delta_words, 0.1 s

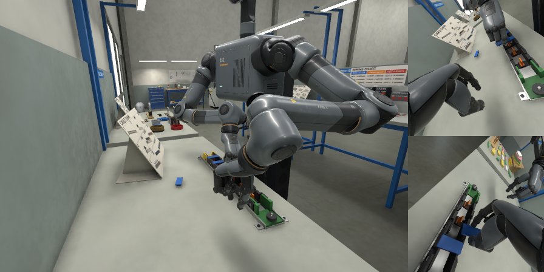R 93 327 679, -18 98 8, 17 11 -98, 10, tips 16 27 123, 25 62 124, 6 45 64, -13 42 57. L 66 290 437, -3 100 3, 62 4 -78, 12, tips 17 -26 123, 25 -66 125, 6 -44 75, -13 -40 67. Base. Camera 410, -1 27 96, 100 3 0

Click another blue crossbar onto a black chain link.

R right 24 down 1 near 19 tipaway 8 cw 6 tipright 11 close 10t504518495i499484494m500500500r500500500 L right 0 open 1t500500500i500500500m500500500r500501499 B500500500
